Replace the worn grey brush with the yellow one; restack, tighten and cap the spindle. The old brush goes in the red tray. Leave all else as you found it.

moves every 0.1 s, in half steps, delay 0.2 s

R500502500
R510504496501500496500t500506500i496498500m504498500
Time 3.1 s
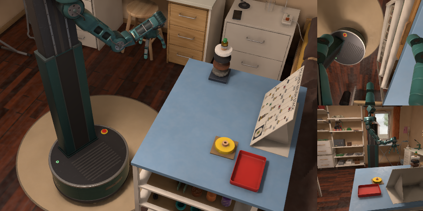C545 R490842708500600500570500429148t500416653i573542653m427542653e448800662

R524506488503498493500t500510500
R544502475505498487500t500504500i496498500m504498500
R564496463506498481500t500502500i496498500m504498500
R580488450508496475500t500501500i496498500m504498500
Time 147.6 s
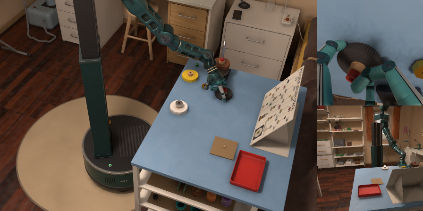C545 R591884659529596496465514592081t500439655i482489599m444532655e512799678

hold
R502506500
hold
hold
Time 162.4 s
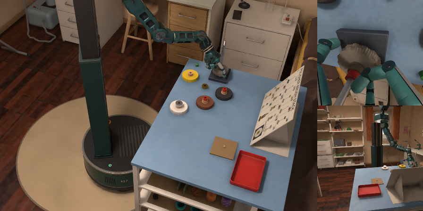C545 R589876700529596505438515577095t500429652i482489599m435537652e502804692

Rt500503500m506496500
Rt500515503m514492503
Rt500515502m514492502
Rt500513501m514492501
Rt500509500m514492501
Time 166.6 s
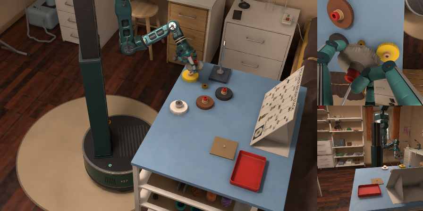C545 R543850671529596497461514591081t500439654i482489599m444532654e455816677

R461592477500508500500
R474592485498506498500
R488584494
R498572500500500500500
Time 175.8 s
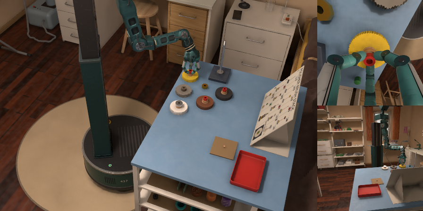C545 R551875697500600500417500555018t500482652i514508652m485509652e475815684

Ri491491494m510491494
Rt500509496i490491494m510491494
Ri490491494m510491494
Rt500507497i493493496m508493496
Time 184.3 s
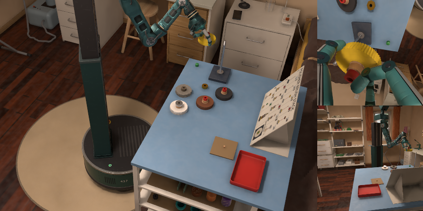C545 R567815698530595505438515577080t500439655i481489599m447531654e495807691

R582490508500502498500
R566508508
R546526505
R524534503
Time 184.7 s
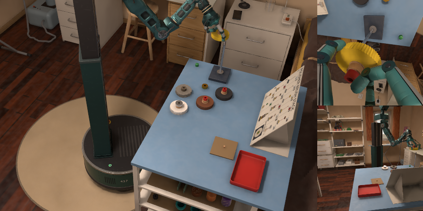C545 R585811700529595505438515577080t500439655i481489599m447531654e508800694

R506534502
R498522500
hold
hold
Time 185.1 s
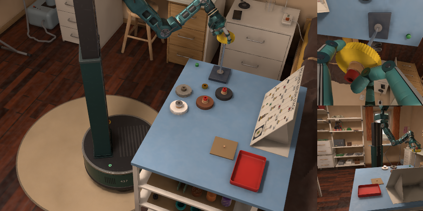C545 R589818700530595505438515577080t500439655i481489599m447531654e507801694

R502504500
R502506500
R502506500
R500508500
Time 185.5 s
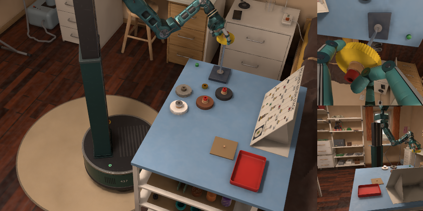C545 R589818700530595505438515577080t500439655i481489599m447531654e507801693

R500508500
R498508500
R500510500
R500510500
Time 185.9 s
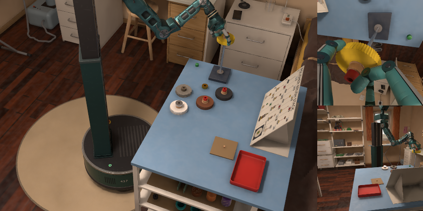C545 R589819700530595505438515577080t500439655i481489599m447531654e506801693

R500508500
hold
hold
hold
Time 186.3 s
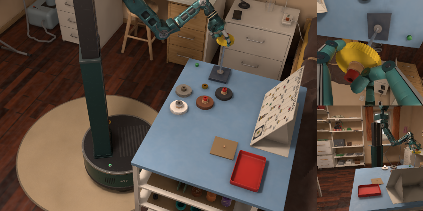C545 R589821700530595505438515577080t500439655i481489599m447531654e506801693

R500516500
R498530500
R498536500
R500530500
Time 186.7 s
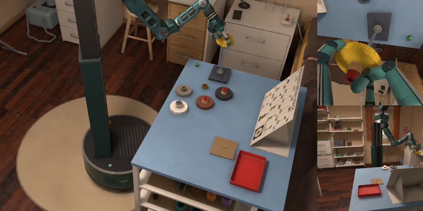C545 R589823700530595505438515577080t500439655i481489599m447531654e505802693

R500518500
R500508500
hold
hold
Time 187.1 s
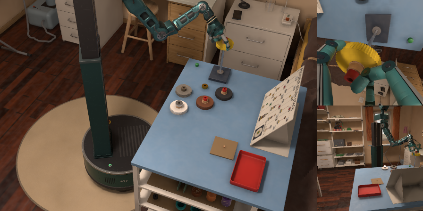C545 R589828700530595505438515577080t500439655i481489599m447531654e503803692

R500506500
R500514500
R500530500
R500544500
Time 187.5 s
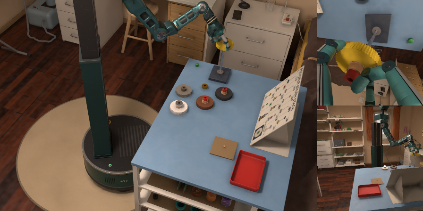C545 R589829700530595505438515577080t500439655i481489599m447531654e503803692

R500566500
R500586500
R500596500
R500596500
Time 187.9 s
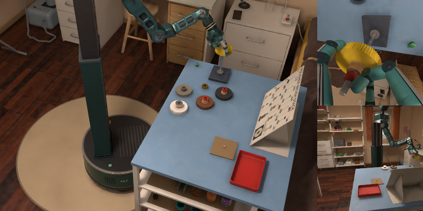C545 R589843700530595505438515577080t500439655i481489599m447531654e500805691

R500596500500500498500
R500592500
R498588500
R500578500
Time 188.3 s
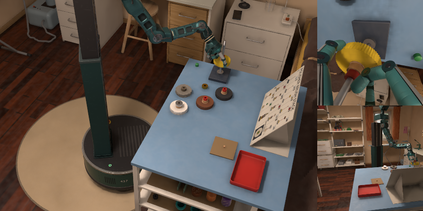C545 R589861700530595505438515577080t500439655i481489599m447531654e498806691

R500558500
R500536500
R500516500
hold
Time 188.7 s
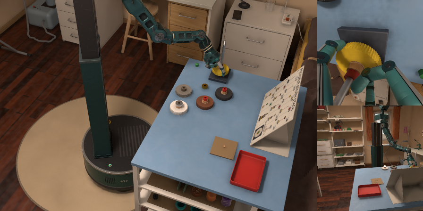C545 R589876700530595505438515577080t500439655i481489599m447531654e501805692

hold
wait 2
Rt500494498m493504500
Rt500491497m491505499
Rt500491497m490506498
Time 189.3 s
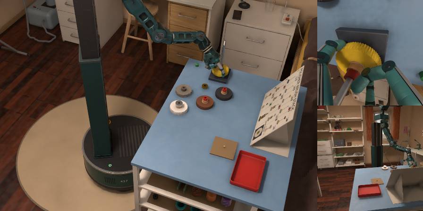C545 R589876700531595505438516577080t500438655i481489599m447531654e501805692

Rt500491496m491505498
Rt500496498m495503499
Rt500501499m498501500
Rt500502501
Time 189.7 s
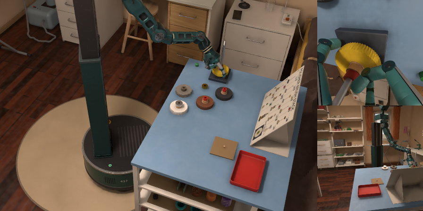C545 R589876700531595505438516577095t500428651i481489599m436537653e501805692

hold
hold
R498484500t500500501
R494464498
R484452496
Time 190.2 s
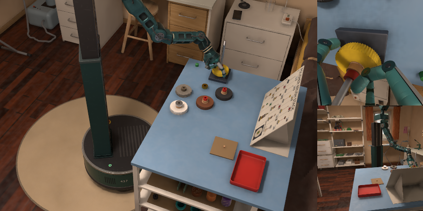C545 R589875700531595505439516577095t500429651i481489599m435537653e500805691

R474450489
R457462477
R443480464
R440496446500506502500
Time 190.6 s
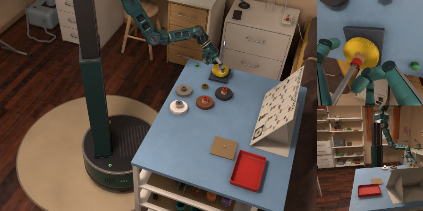C545 R583864697531595505439516577095t500429652i481489599m435537653e491810688

R446504430500514502500
R459510415500522500500
R471514405500528500500
R477516401500530502500
